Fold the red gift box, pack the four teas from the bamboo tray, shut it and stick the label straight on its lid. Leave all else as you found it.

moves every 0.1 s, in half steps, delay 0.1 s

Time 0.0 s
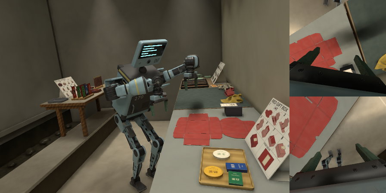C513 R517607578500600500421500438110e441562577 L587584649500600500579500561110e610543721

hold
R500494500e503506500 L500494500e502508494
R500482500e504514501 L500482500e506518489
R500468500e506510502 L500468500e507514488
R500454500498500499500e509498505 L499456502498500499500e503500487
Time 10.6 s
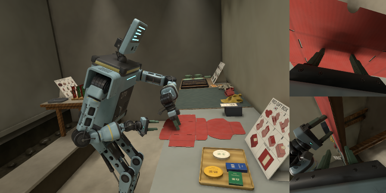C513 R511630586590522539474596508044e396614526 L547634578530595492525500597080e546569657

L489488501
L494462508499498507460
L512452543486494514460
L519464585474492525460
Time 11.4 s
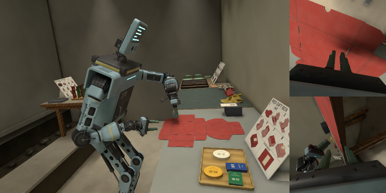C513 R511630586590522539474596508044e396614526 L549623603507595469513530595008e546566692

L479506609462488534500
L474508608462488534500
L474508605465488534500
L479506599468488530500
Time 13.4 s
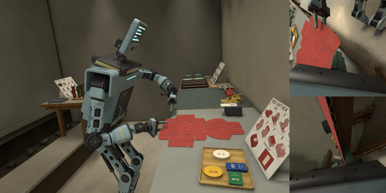C513 R527633590590516540480598506031e411621530 L541625639481571432482565573000e514560739

hold
hold
hold
R500496500 L500498500499500502500
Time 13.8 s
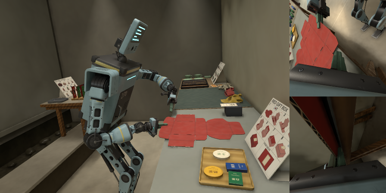C513 R527633590590516540481598505003e411621529 L541625639481571432482565573000e514560739

R503468500e515498479 L499490494498498509500
R506438499 L499482489497498516500
R507424498 L499478486498498519500
R508424499 L500476484498498519500
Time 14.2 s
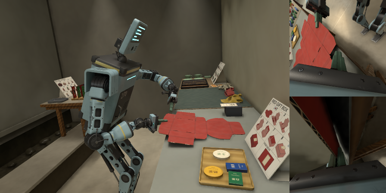C513 R528624590590516540480598506003e414621526 L541622637476568431476565572000e515560738

R508432499 L500474484498498519500
R508446499e535498479 L500478487496498517500
R506468499e524498486 L499486492498498512500
Re508498496
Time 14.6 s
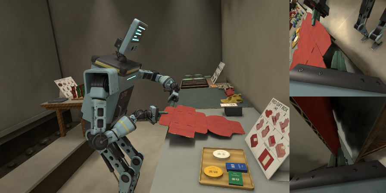C513 R530610590590516540480598506003e421621522 L541617634468563429466562571000e517561736

L498498499
hold
hold
hold
L492500468
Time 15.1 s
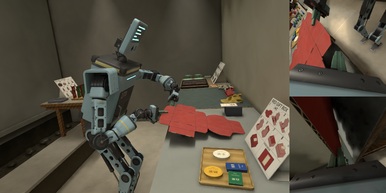C513 R530610590590516540480598506003e422620521 L541616634468563429465562571000e518561735

L487494440
L494464441503500500500e534498471
L504432454508502499500e537478473
L502416443519504495500
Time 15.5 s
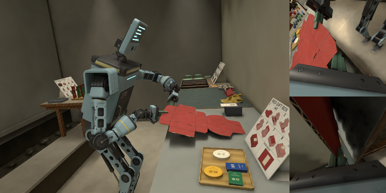C513 R530610589590516540480598505003e422620521 L540613625468564430465561571000e522563731

L495426427529508493500
L486460412536510491500
L479498411542508490500
L474534427540508489500e565484375
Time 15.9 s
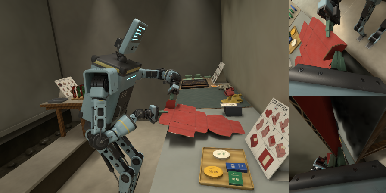C513 R530610590590516540480598506003e422621521 L539599611468578446472547584000e537557715

L483554448533508488500
L540530470511506483500
L601496489489504481500
L625492517477504484500
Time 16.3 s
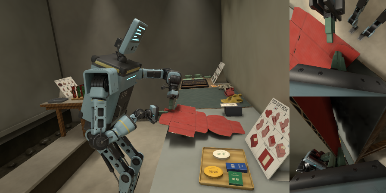C513 R530610589590516540480598506003e422621521 L539607598475591466481530594000e547556694

L622508540473504489500
L618516552472502493500
L612518555472502493500e480520538
L611520556472502493500
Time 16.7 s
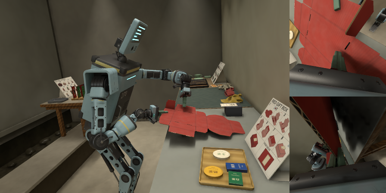C513 R530610590590516540480598506003e422620521 L565607605481585450486548587000e544559702

L611522556474502494500
L603536550475502495500
L593550541475502495500
L558580524478502498500
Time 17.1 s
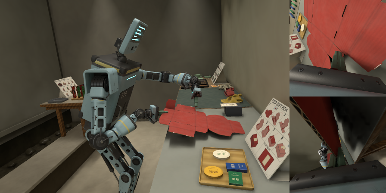C513 R530610590590516540480598506003e422620521 L590613617483573434490565575000e541565704

L520602504483502502500
L495574471492500501500
R500500500 L485524442497498500500
R497508500 L488474442505492507500
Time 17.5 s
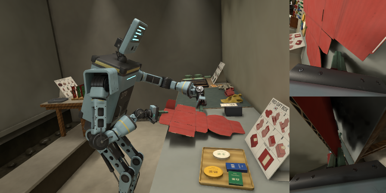C513 R530610590590516540480598506003e422620521 L597630617482564425490574566000e541576694

R496522499 L494446457515482517500e520460498
R495536503 L492438452524470524500e527440496
R492548507 L485450442533462532500e527436476
R492554504 L480476432540454533500
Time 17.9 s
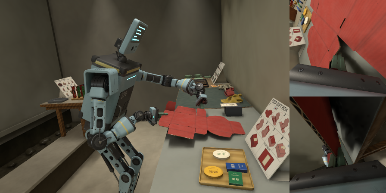C513 R529614589591516539480598506003e419621523 L595621606484570430473565571000e544569692

R493560502 L475510429543450530500
R493560502 L471538431544444528500
R496558502 L474564440544434528500
R499546502499498504500 L479574452545428524500
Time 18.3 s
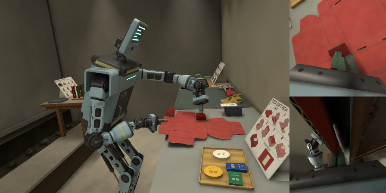C513 R528627590591516540481598506003e413621527 L589622591488586450434531569000e549560678

R502522501503500515500 L487550474550428515500
R506498499508500532500e547496451 L495506493552438506500
R510484498514500553500 L501466506549462496500
R511480496519498569500 L502440510540482491540
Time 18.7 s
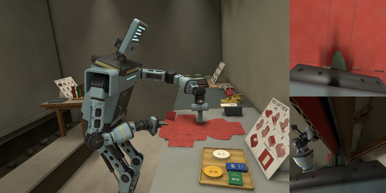C513 R528632590589524540471595508003e416621525 L586632585495598481405502532000e550556658

R515480497521498576500e628482449 L504420514522494495540
R517480498521496582500 L505422522508498499540
R520482498523496583500 L509448533502500501540
R521484496521498582500 L511476537499500502540
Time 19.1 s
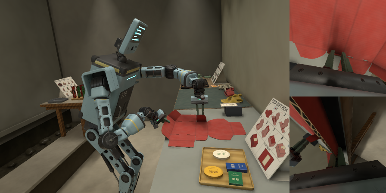C513 R532627589565560546427565520003e441618515 L587617588500600500403500525029e550545654

R521486496519500575500e608472513 L512486536500500500540
R521490496518500564500e587474514 L510488532500500500536
R515494497514500547500 L506492521
R510496498510500529500
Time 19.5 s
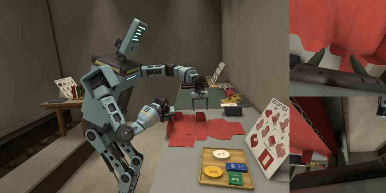C513 R536625588526578556404514525003e463613517 L589613596500600500403500525087e551542661

R504504498504500514500
R501510498502500504500 L500500500
R500514500
R500516500
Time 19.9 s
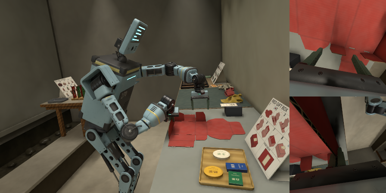C513 R538625587516579559403501525003e468611519 L590612596500600500403500525094e551542662

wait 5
L503500500
hold
hold
R500522500 L501544506
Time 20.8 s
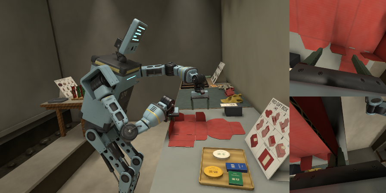C513 R538625587516579559403501525003e468611519 L590612597500600500403500525094e551542662

R500526500 L500584513500502500500
L498588512
L498560506e498524496
L485530503
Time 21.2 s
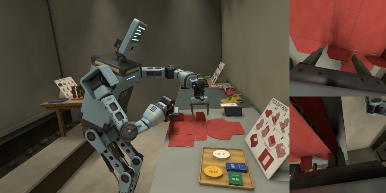C513 R538625587516579559403501525003e468611519 L589625599500600500403500525094e551549662

L475504505
L477486507
L475476505
L468472508
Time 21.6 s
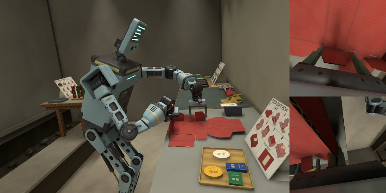C513 R538625587516579559403501525003e468611519 L586627600501600499403501525095e551548665

L462470508
L453474511
L447478511
L457486512
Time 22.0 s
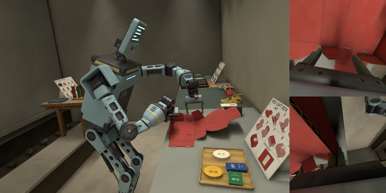C513 R537625588515579560403501524003e468611519 L579620601503600499403503525095e552543671

L470494509502500507464
L464504509
L452510512
L443522516
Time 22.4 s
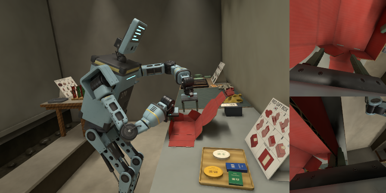C513 R537625588516579560403501524003e468611519 L572616603503600499403503525076e551539675

L452530515
R503518500 L472530509
R503510500 L489532504e501510496
R503508500
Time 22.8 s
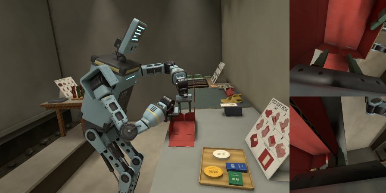C513 R537625588516579560403501524003e467611519 L564618605503600499403503525058e551540679

L492532504
hold
hold
R503508500500502503540 L491526498502500507511
R502506491499502502540 L489520494502500507514
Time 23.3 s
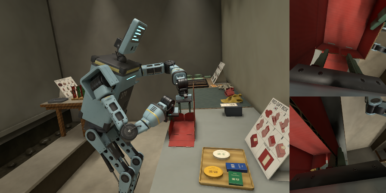C513 R537625588516579560403501524003e468611519 L564618605503600499403503525057e551539678

R495498449500502500540 L486528486
R483486404501502498530 L485534480500500503492
R478484382500500497500 L486540489
R478488382 L488546498
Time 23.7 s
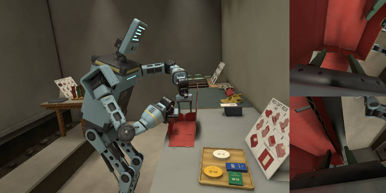C513 R535625577516579560403501526049e463610512 L563617602501600499403501525070e551539675

R481492384500500497500
R482498382500500497500
R484500379498500496500
R492502388498500496500
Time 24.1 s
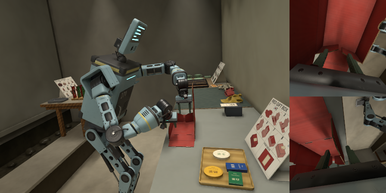C513 R530623551518579559403503525050e451605498 L563618601502600498403502525060e551540675

R532502428499500494500
R571502475498500493500
R579500520494500498500
R566500548492500501500
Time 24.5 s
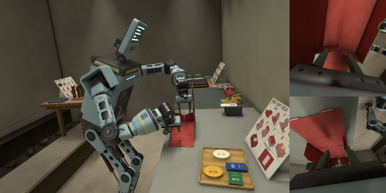C513 R536623534522578558404508525051e451601494 L563618601502600498403502525060e551540675

R548500565490502502500
R533500568490502502500
R521500560490502502500
R511500537493502502500
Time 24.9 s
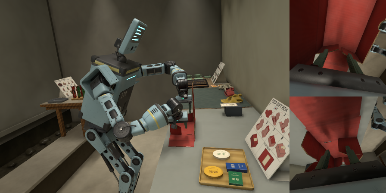C513 R547622547521582553404508525050e464601501 L563618601502600498403502525060e551540675

R497502472504500498500
R487504405517498495528
R484504367519498495500
R494502367519498495500
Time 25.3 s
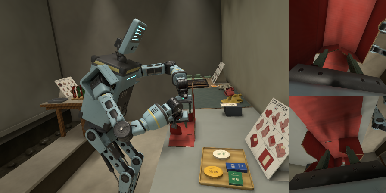C513 R546623541522581555404509525056e462601499 L563618601502600498403502525060e551540675

R531504404515498497500
R565504452510500498500
R563502515504500498500
R532504556
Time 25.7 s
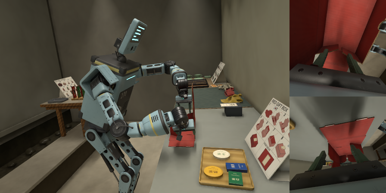C513 R551623520523573564404509525078e464596495 L563618601502600498403502525060e551540675

R478502559492502504500
R435498545483502505500e444516480
R443498549482502503500
R474500564483502505479 L494538508505502504511
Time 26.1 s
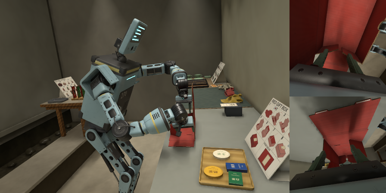C513 R548623531523577560404509525078e461599496 L563618601502600498403502525060e551540675

R504500578482502506500 L494532508
R520498580482500506500 L492528509
R523496570485500506500 L491532511
R520496558487502503533
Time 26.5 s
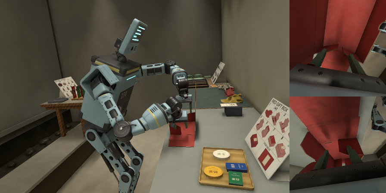C513 R546622547520585549404509525057e465600500 L563618601501600499403501525070e551540674

R513498541493502502500
R509502528
R506502512500500500500
R500500497501498498460
